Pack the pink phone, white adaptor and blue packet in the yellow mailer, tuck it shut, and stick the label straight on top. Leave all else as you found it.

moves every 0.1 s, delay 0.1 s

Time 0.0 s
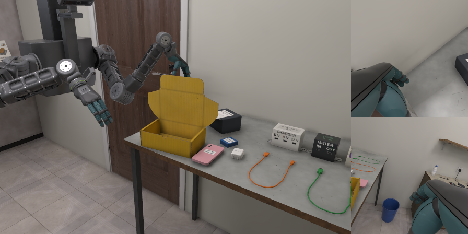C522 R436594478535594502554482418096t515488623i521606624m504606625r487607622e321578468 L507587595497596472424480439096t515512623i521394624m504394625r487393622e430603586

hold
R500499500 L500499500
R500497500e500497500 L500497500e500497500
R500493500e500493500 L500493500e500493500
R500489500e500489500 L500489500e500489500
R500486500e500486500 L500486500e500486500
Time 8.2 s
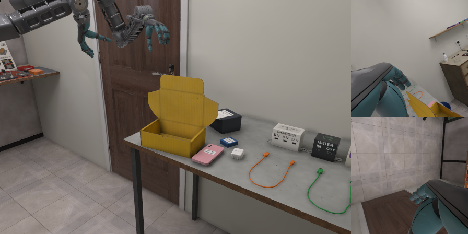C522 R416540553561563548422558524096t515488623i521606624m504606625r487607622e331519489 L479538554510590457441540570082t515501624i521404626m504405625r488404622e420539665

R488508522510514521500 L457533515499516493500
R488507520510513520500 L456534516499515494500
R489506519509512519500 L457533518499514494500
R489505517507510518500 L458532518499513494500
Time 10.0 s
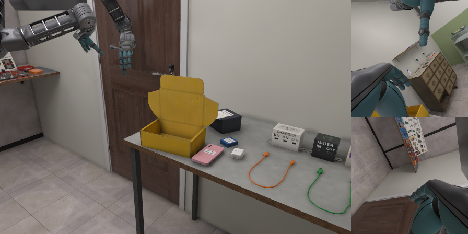C522 R404546570533581549422494562096t515488623i521606624m504606625r487607622e332528500 L438568569508587451487550586082t515501624i521404626m504405625r488404622e414523700

B506500512
B508500515
B510500518
B512499521
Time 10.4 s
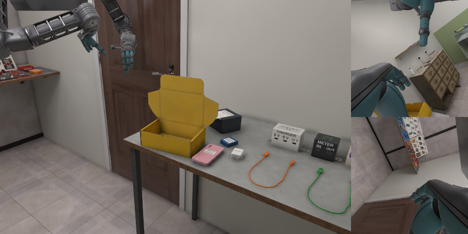C522 R408546571531581550420494560096t515488623i521606624m504606625r487607622e338528498 L442568571509587451484550585082t515501624i521404626m504405625r488404622e413523701

B513499524
B515499527
B518499530
B520498533
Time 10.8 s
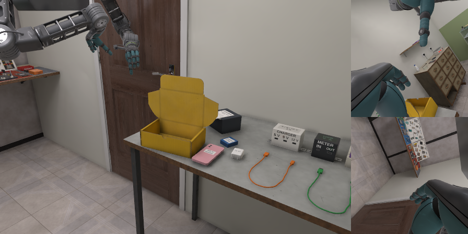C522 R414546571527581552416494554096t515488623i521606624m504606625r487607622e349528494 L448568574513587452479550584082t515501624i521404626m504405625r488404622e411523702

B522497536
B525496538
B528495541
B531493543
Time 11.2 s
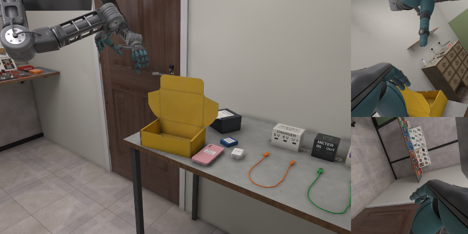C522 R424546572522581554411494545096t515488623i521606624m504606625r487607622e367528488 L457568578517587453470550581082t515501624i521404626m504405625r488404622e407523701

B533492546
B536490548
B539488550
B542485552
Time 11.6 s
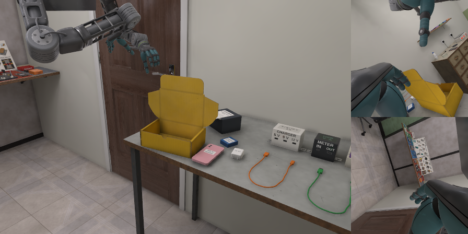C522 R438546572515581557406494533096t515488623i521606624m504606625r487607622e393528481 L470568582524587456460550577082t515501624i521404626m504405625r488404622e404523698

B544483554
B546480557
B548476558
B550472560
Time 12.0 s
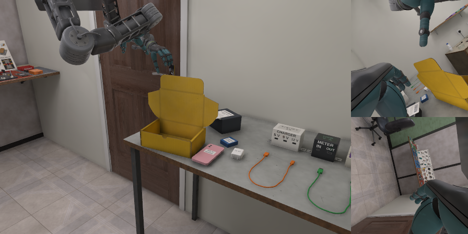C522 R455546570505581558402494518096t515488623i521606624m504606625r487607622e425528474 L485568586530587460448550569082t515501624i521404626m504405625r488404622e402523689

B551469561
B553465563
B553461564
B553457565
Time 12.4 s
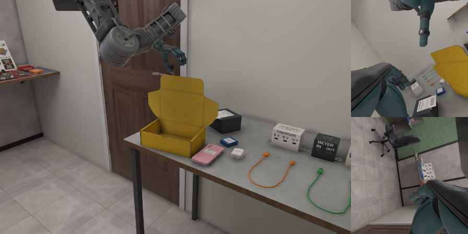C522 R474546567495581558400494500096t515488623i521606624m504606625r487607622e462528466 L501568587537587466436550559082t515501624i521404626m504405625r488404622e401523674

B553453566
B553449567
B551445568
B549441569
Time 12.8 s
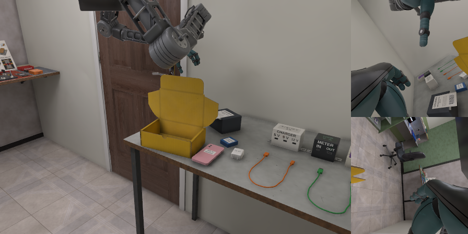C522 R495546561484581556402494481096t515488623i521606624m504606625r487607622e503528460 L518568587543587474426550546082t515501624i521404626m504405625r488404622e403523653

B547438569
B545435569
B541432570
B537430570
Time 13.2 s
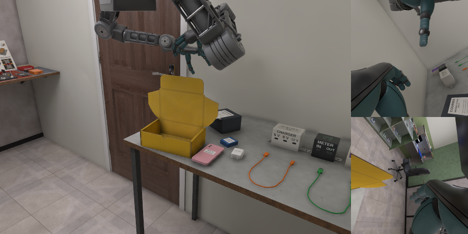C522 R516546554473581552408494461096t515488623i521606624m504606625r487607622e544528456 L533568583547587483419550530082t515501624i521404626m504405625r488404622e407523625

B534429570
B531428569
B526427569
B521426568
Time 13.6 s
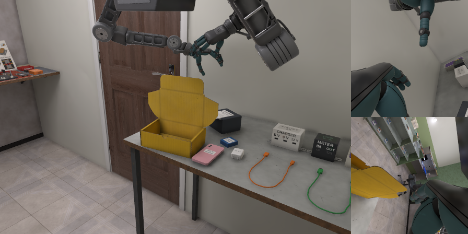C522 R535546544463581545418494443096t515488623i521606624m504606625r487607622e582528455 L546568577550587493414550513082t515501624i521404626m504405625r488404622e414523592

B518427568
B514428567
B510430566
B506432565
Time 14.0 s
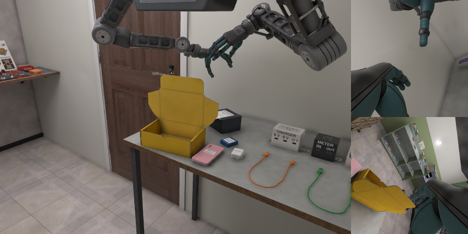C522 R550546535456581538429494430096t515488623i521606624m504606625r487607622e614528455 L554568569550587502413550497082t515501624i521404626m504405625r488404622e423523556

B503435564
B500437563
B497440561
B494444560
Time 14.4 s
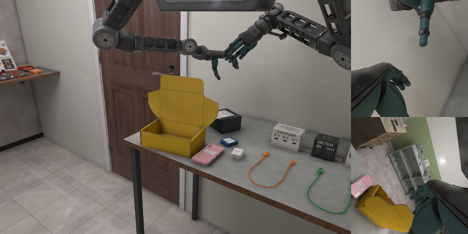C522 R563546524448581528445494416096t515488623i521606624m504606625r487607622e640528458 L561568558549587512416550479082t515501624i521404626m504405625r488404622e433523521

B492447558
B491451556
B490454554
B488458553
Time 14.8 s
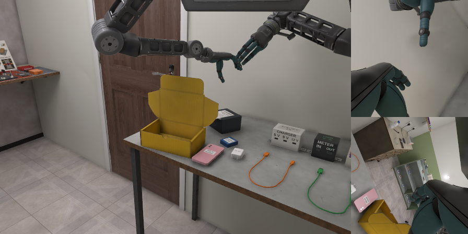C522 R571546514445581519461494408096t515488623i521606624m504606625r487607622e658528463 L563568547546587520421550465082t515501624i521404626m504405625r488404622e443523489

B487462551
B488465548
B488469545
B487472543
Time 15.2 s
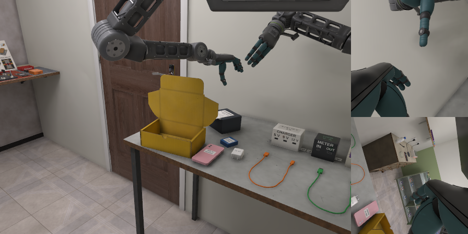C522 R575546506442581510475494403096t515488623i521606624m504606625r487607622e669528468 L562568537542587527427550454082t515501624i521404626m504405625r488404622e452523462

B488475541
B488478538
B489481535
B490483533
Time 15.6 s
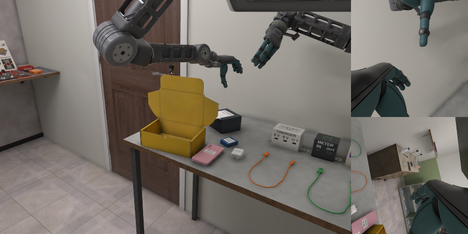C522 R577546500442581504485494401096t515488623i521606624m504606625r487607622e675528473 L561568530539587531432550446082t515501624i521404626m504405625r488404622e460523441

B491485530
B491487527
B492489524
B493491521
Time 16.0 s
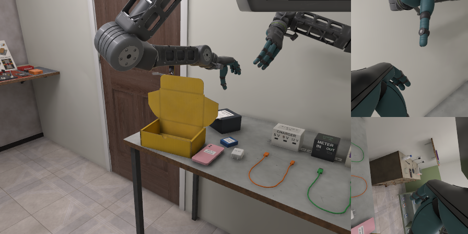C522 R578546494442581498495494400096t515488623i521606624m504606625r487607622e677528477 L558568522536587535438550439082t515501624i521404626m504405625r488404622e466523426

B494492518
B496494515
R500500500 B497495512
B497497509
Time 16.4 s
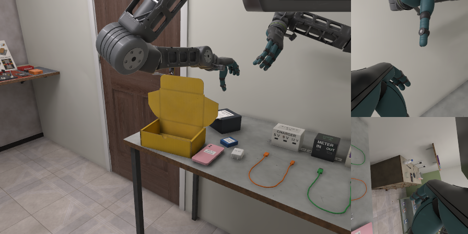C522 R577546491442581495500494400096t515488623i521606624m504606625r487607622e678528479 L557568518534587537441550436082t515501624i521404626m504405625r488404622e470523417

B498498506
hold
hold
hold
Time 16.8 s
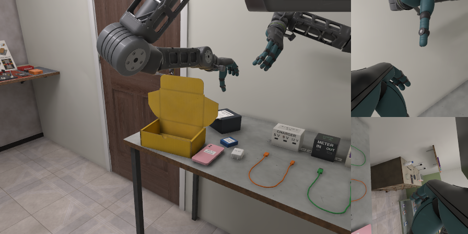C522 R577546490442581494503494400096t515488623i521606624m504606625r487607622e678528481 L556568517533587538443550435082t515501624i521404626m504405625r488404622e471523414

hold
hold
L498500494498507507500
L495502487497514514500
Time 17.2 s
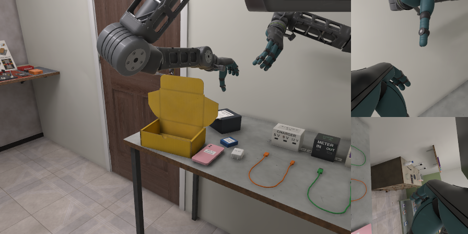C522 R577546490442581494503494400096t515488623i521606624m504606625r487607622e678528480 L556568517533587538443550435082t515501624i521404626m504405625r488404622e471523414

L492506483496519517500
L492512479496521518500
L490517477496523517500
L489522476496524515500
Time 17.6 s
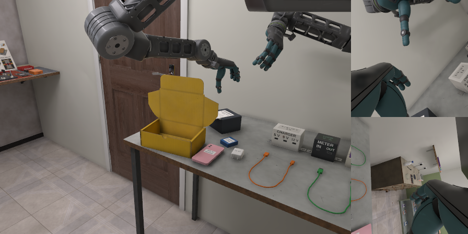C522 R577546490442581494503494400096t515488623i521606624m504606625r487607622e678528480 L553571510520594526419531450082t515501624i521404626m504405625r488404622e460513426

L487526476496525514500e491486521
L488529476496525513500
L489531476496526511500
L488533476496527509500
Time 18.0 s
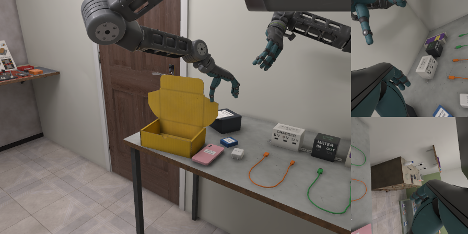C522 R577546491442581494503494400096t515488623i521606624m504606625r487607622e678528480 L548580501509598517404513477082t515501624i521404626m504405625r488404622e455507435

L488534476496527508500
L489535477496528506500
L490535479496528505500
L491534480495528503500
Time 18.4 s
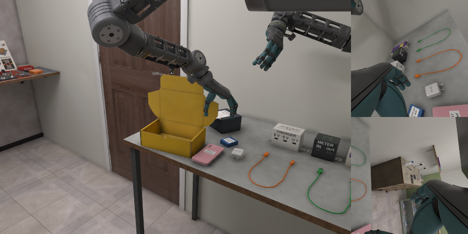C522 R577546490442581494503494400096t515488623i521606624m504606625r487607622e678528480 L542596489501600509402499520082t515501624i521404626m504405625r488404622e457510440

L493530483495525502500
L494524487495521500500
L497514493497513500500
L499505498
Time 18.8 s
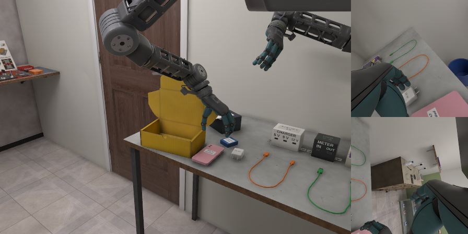C522 R577546490442581494503494400096t515488623i521606624m504606625r487607622e678528480 L539609481501600502416500554082t515501624i521404626m504405625r488404622e463516445

hold
L499500500
L499502500
L498514501
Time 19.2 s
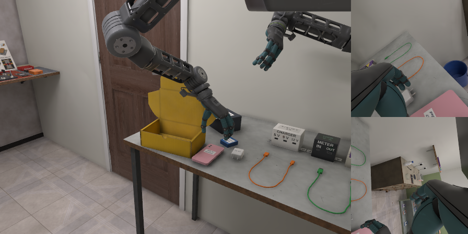C522 R577546490442581494503494400096t515488623i521606624m504606625r487607622e678528480 L539610481500600501418500558082t515501624i521404626m504405625r488404622e464517446

L496528503
L496534504
L496533504
L496528503
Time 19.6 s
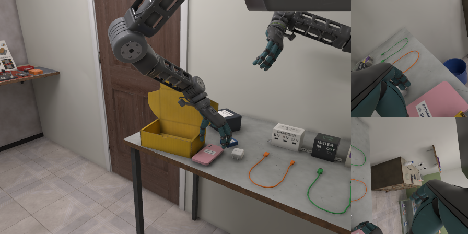C522 R577546490442581494503494400096t515488623i521606624m504606625r487607622e678528480 L538620482501600501418500557082t515501624i521404626m504405625r488404622e468521447

L497522502
L499516501
L499512500
L500507500
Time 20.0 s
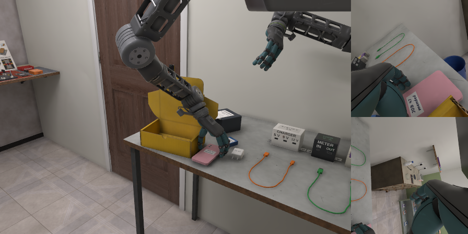C522 R577546490442581494503494400096t515488623i521606624m504606625r487607622e678528480 L536630482501600501418500557082t515501624i521404626m504405625r488404622e473525448

hold
hold
hold
Lt500487501i500511500m500512500r500512500
hold
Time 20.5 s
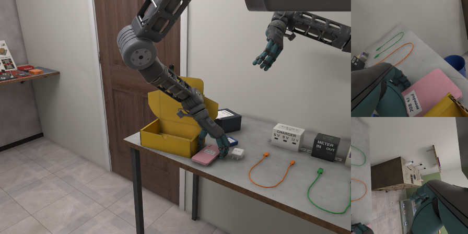C522 R577546490442581494503494400096t515488623i521606624m504606625r487607622e678528480 L536631482500600501418500557081t515501624i521405626m504405625r488405622e474526448

Lt500493500i500510500m500510500r500510500
Lt500501500i500498500m500500499r500499500
Lt500492500i500502500m500501499r500501500
Lt500482500i500506500m500503500
Lt501477499i500511500m500506500r500503500
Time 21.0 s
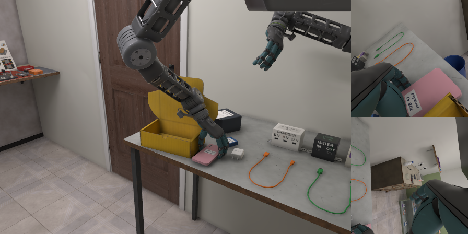C522 R577546490442581494503494400096t515488623i521606624m504606625r487607622e678528480 L536631482500600501418500557068t515496625i521413626m504413625r487413622e474526448

hold
L500497500t500479498i500512499m500508499
L500492499r500504500
L501488499
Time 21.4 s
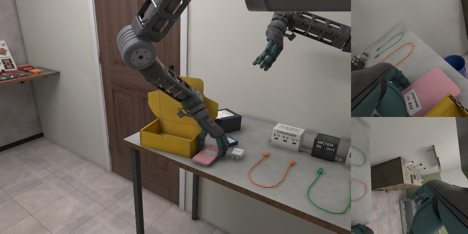C522 R577546490442581494503494400096t515488623i521606624m504606625r487607622e678528480 L536631482500600501418500557065t516493625i521414626m504413625r487413622e474526448

L502485499
L503479499
L503472498
L503468497
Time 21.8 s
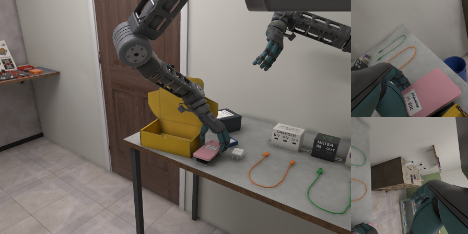C522 R577546490442581494503494400096t515488623i521606624m504606625r487607622e678528480 L537626482500600501418500557065t516494625i521414625m504414625r487414622e470523447

L504467497
L503474498
L502487499
hold
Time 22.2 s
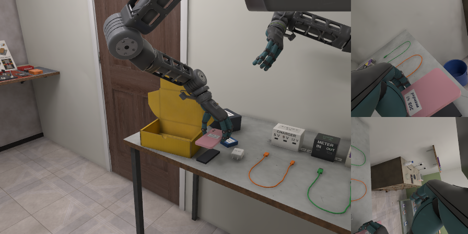C522 R577546490442581494503494400096t515488623i521606624m504606625r487607622e678528480 L539612481500600501418500557065t516494625i521414625m504414625r487414622e465518446

hold
Lt499478498
L500499500
L500498499500498500500
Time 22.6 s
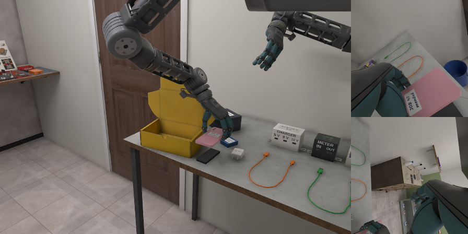C522 R577546490442581494503494400096t515488623i521606624m504606625r487607622e678528480 L539611481500600501418500557065t515494625i521414625m504414625r487414622e465518446

L498492495500490500500
L496485491500481500500
L492482490499476500500
L488482493499473500500
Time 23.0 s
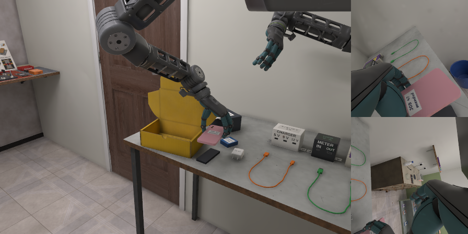C522 R577546490442581494503494400096t515488623i521606624m504606625r487607622e678528480 L538607478500600501409500541065t515494625i521414625m504414625r487414622e461514442

L483485499500472500500
L479488503500472500500
L476492508500473499500
L473494512500473499500
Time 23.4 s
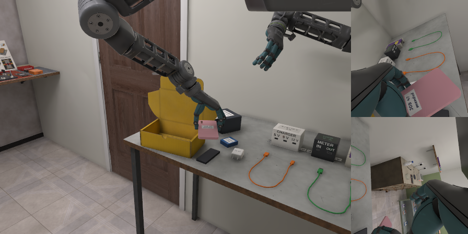C522 R577546490442581494503494400096t515488623i521606624m504606625r487607622e678528480 L530601478500600500400500502065t515494625i521414625m504414625r487414622e453503434

L470497517500472500500
L468499521500472500500
L465502525500472500500
L463503528500473500500
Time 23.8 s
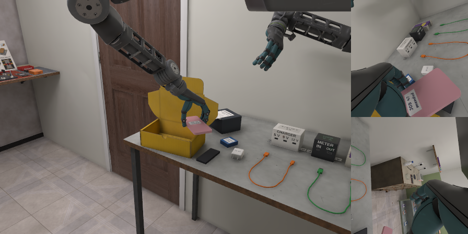C522 R577546490442581494503494400096t515488623i521606624m504606625r487607622e678528480 L519600484500600500405500467065t515494625i521414625m504414625r487414622e448494431

L461505532500473500500
L461507534500473500500
L464507533500475500500
L470506529500480500500
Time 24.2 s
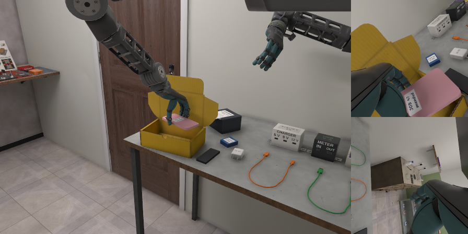C522 R577546490442581494503494400096t515488623i521606624m504606625r487607622e678528480 L503603497500600500426500433065t515494625i521414625m504414625r487414622e448492430

L482504517500488500500
hold
L499500501
hold
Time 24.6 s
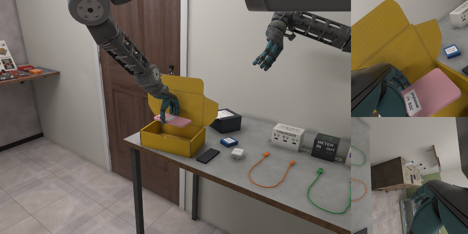C522 R577546490442581494503494400096t515488623i521606624m504606625r487607622e678528480 L495604505500600500440500420065t515494625i521414625m504414625r487414622e449494429

L500500500
L501502500
L502515503
L503528506
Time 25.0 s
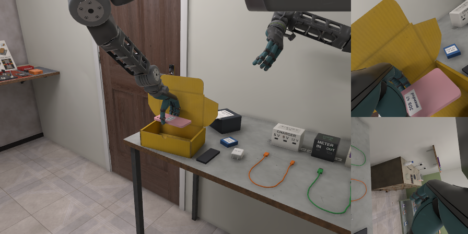C522 R577546490442581494503494400096t515488623i521606624m504606625r487607622e678528480 L495605505500600500440500420065t515494625i521414625m504414625r487414622e449495429

L503534506
L501533505
L500531503
L500529502
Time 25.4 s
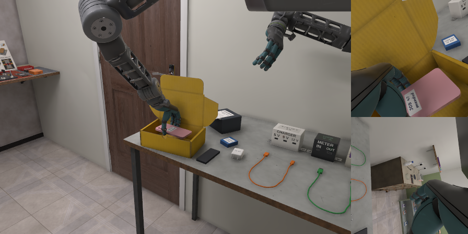C522 R577546490442581494503494400096t515488623i521606624m504606625r487607622e678528480 L496619507500600500440500420065t515494625i521414625m504414625r487414622e454505432

L499524500e511517505
L499518499
L499513500
L500511501
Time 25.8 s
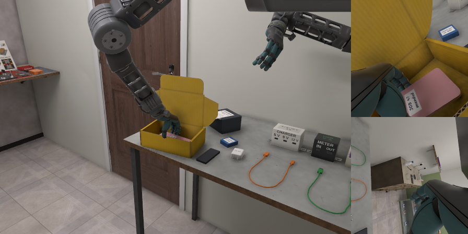C522 R577546490442581494503494400096t515488623i521606624m504606625r487607622e678528480 L496628507500600500440500420065t515494625i521414625m504414625r487414622e459513434

Lt498478498i499511500m501507499r501504500
hold
hold
L500500500
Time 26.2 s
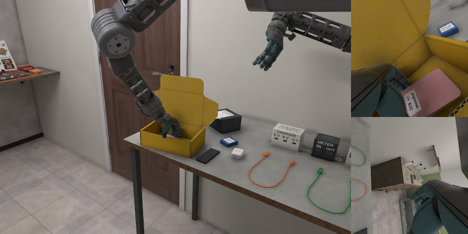C522 R577546490442581494503494400096t515488623i521606624m504606625r487607622e678528480 L496631507500600500440500420065t514494625i521414626m504414625r488414622e461516434

Lt500483499i500508500m500505500r500503500
Lt500494500i500503500m500502500r500501500
Lt500501500i500499500m500499500r500499500
L500499500t500503500i500497500m500497500r500497500
Lt500504500i500495500m500495500r500495500
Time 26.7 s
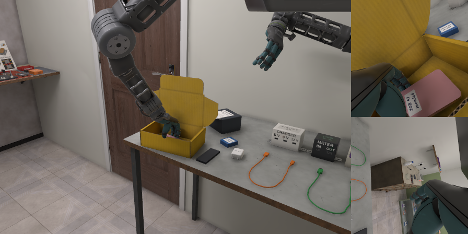C522 R577546490442581494503494400096t515488623i521606624m504606625r487607622e678528480 L496631507500600500440500420067t514496624i521414626m504413625r488413622e461516434

Lt501508500i500491500m500491500r500491500
Lt501505500
Lm500496500
hold
